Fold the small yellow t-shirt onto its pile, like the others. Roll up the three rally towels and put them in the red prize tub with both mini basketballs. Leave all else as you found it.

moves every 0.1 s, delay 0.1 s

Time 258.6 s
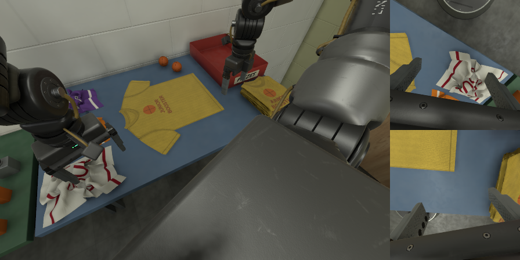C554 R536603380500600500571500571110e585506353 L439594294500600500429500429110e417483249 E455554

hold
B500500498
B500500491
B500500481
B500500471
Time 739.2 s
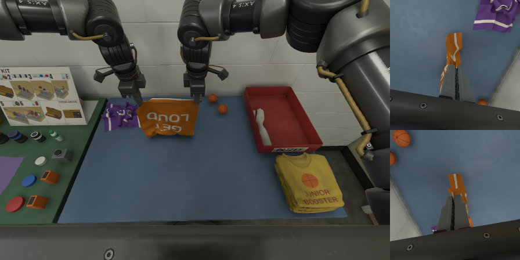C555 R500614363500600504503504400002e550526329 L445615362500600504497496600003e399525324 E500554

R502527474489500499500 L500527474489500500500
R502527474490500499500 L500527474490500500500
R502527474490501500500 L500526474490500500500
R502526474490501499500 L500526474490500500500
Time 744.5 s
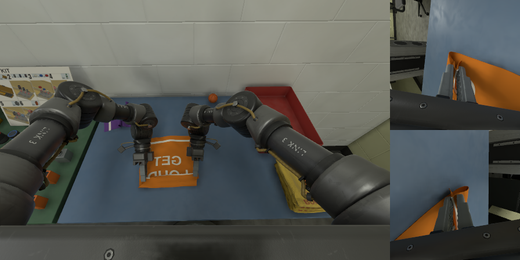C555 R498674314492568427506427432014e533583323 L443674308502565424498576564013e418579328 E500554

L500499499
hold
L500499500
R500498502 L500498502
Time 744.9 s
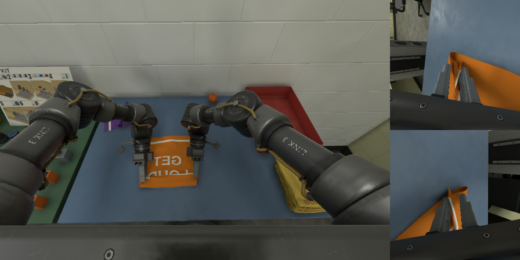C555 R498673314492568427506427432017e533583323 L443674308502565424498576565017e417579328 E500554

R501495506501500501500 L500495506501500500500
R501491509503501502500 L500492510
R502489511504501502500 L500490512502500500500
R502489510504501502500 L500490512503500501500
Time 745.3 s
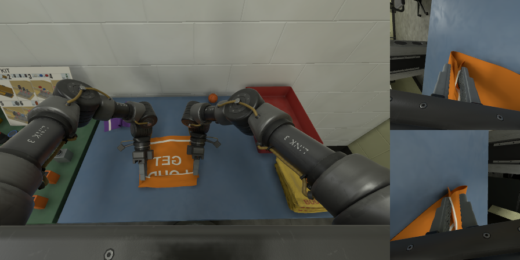C555 R499671316491569429506429430017e537580325 L443671311502565424498576565017e418576329 E500554

R502488508507502504500 L500487510508500501500
R501487506511503506504 L499485508512502497505
R502488503514505510500 L498486504516514481500
R503492499515506514509 L497490499517527464509e449474489
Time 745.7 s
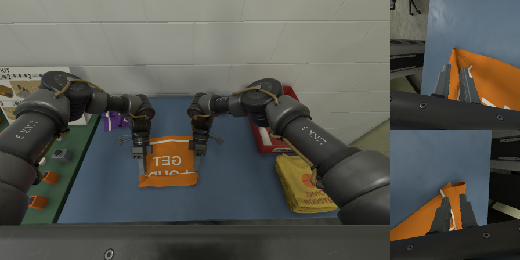C555 R499666319484577438508438422021e554576330 L443666315502574433502567574017e408569328 E500554

R504495496515507516500e574511497 L495492497519536456500
R503495496514507516504 L495492497520538456504e445486477
R503496496513507515500 L495492497523540458500e446494473
R503496496513507515504 L495493497526541459505e449492470
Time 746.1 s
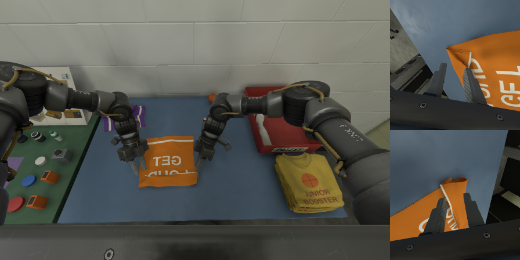C555 R500664318463582457512458410030e581580327 L441663314520583449568526569030e386562321 E500554

R503498495510506514500 L496497496528539463500e456495471
R504500495508505513505 L497501494529537465504e456507465
R503502496507504512500 L498503494530536467500e459512463
R502503496507504512504 L497504494532535469504
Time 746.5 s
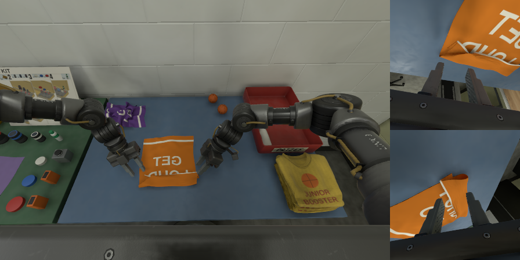C554 R502664317445579472511473404039e596586321 L439663312541585465591465521039e368564308 E500554

R502503496507504512500 L497505494535535471500
R502503496507504512504 L498504493537534472505
R503503495507504512500 L498504493539533474500
R503503495507504512505 L498504493541531476504
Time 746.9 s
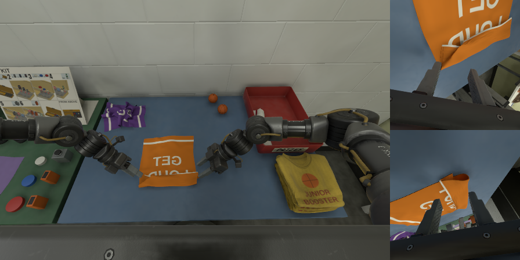C555 R502665315432571482509484402047e607592312 L439664310561577481565438457048e357567294 E500554

R502502496507504512500 L497504493543529478500e480517463
R502503496507504512504 L497504493546528479504e483519464
R502503495507504512500 L497504493548526481500e488517470
R502502495506504511500 L498504494546523484500
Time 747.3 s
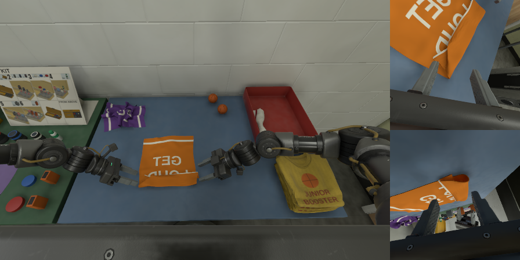C555 R503666313420560493505495400056e615599302 L438665307578563495521467408056e351574281 E500554

R502501498504503508500 L499503496530514490500
R501501500 L499501499513506496500
hold
hold
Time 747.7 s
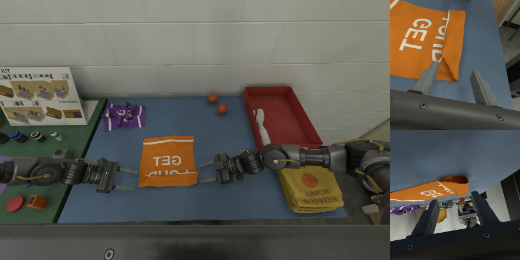C554 R504666313415553498502500400056e617602298 L437666306585553502502501400056e350576278 E500554

hold
L501500499
hold
R500500499
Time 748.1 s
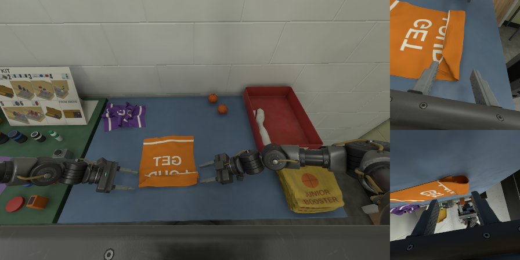C554 R504666313415553498502500400056e617602298 L437667306585553502502500400056e350576278 E500554

hold
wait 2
R496505499500500499503 L502505501500500500503
R492510499500500499507 L505510503500500501506
R489513498500500498500 L506513505
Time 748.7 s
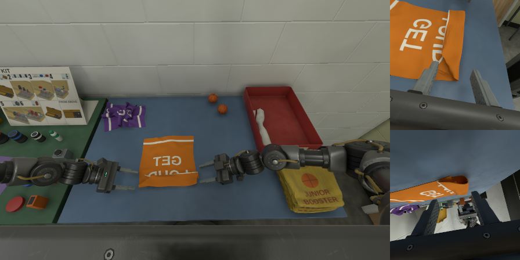C554 R503668312415553498502500400056e615603299 L437668306584553502502500400056e351578280 E500554

R489513499500500498510 L506513506500500502504
R488513499 L506513504
R489513499500500498500 L506513503500500502500
R493510499 L505511502
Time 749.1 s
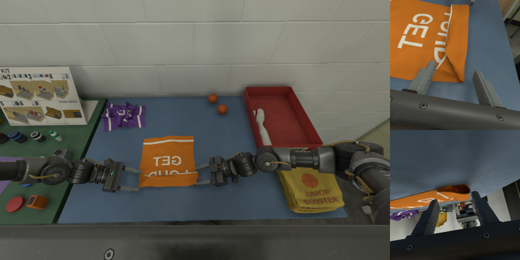C555 R498673312417555498502500400066e610607300 L440673308583555502502500400065e354581283 E500554

R496507499 L503508501
R499505499 L501505500
R500503500 L501502500
L500501500
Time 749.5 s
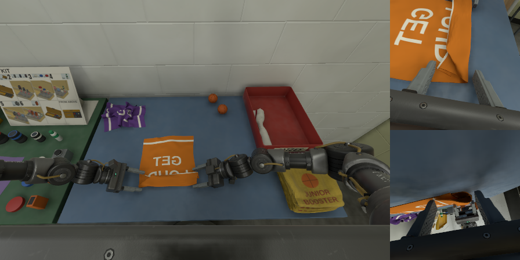C555 R497676311417556498502500400066e609608300 L441676308583556502502500400065e355583284 E500554

hold
R500500500
R500500500500500500484 L500501500500500500483
hold
hold
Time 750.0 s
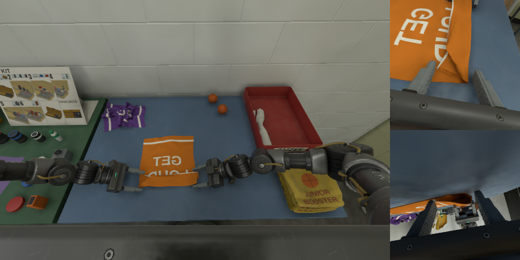C554 R497676312417556498502500400065e609608300 L441676308583556502502501400060e355583284 E500554

hold
hold
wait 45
R500500500500500500490 L500500500499500501490
R500500500500500500490 L500500500499500501490
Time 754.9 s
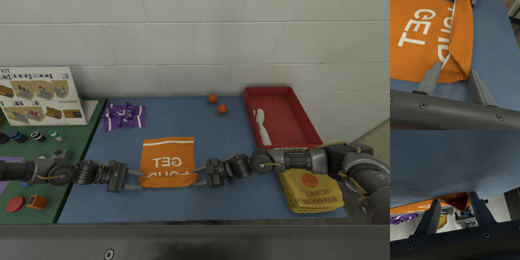C555 R497676312417556498502500400050e609608300 L441676308583556502502501400048e355583284 E500554

R500500500500500500490 L500501500499500500490
R500500500500500500490 L500501499500500500494
R500500500500500500493
hold
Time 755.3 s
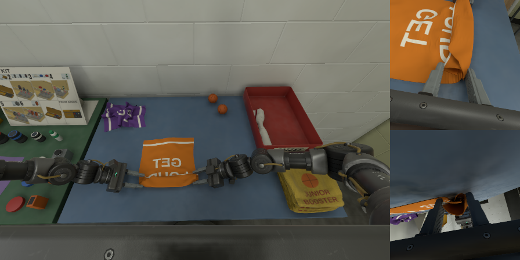C555 R497676312417556498502500400033e609608300 L441676308583556502502501400032e355583284 E500554

hold
hold
R500500500500500500490 L500501500499500500490
R500500500500500500490 L500501500499500500490
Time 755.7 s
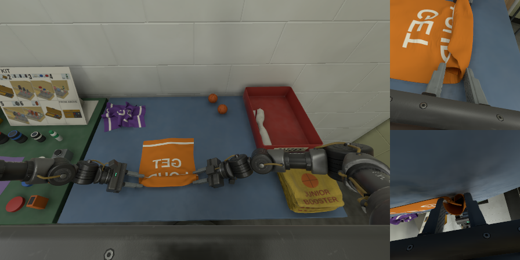C555 R497676312417556498502500400027e609608300 L441676308583556502502501400026e355583284 E500554

R500500500500500500493 L500501500500500500494
hold
L500501500500500500497
hold
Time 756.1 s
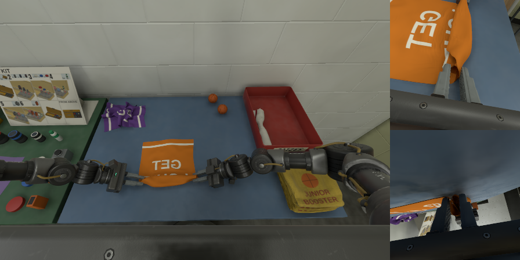C554 R497676312417556498502500400016e609608300 L441676308583556502502501400014e355583284 E500554

R500501500500500500492 L500501500499500501493
R500501500500500500492 L499501500500500501493
R500501500
hold
